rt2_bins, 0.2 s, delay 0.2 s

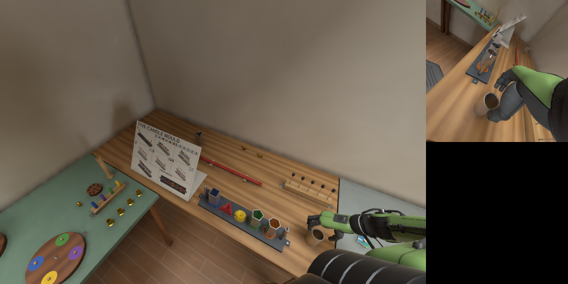R 200 -517 889, 0 0 -100, 85 52 0, 58, tips 15 11 124, 24 83 125, 7 84 126, -10 40 66. Base. Camera 126 -31 1615, 67 -27 -69, -37 -93 0

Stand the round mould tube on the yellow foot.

0 127 129 124 128 128 128 101 128 128 128 128 128 128 128 128 128 128 128 128 128 128 128
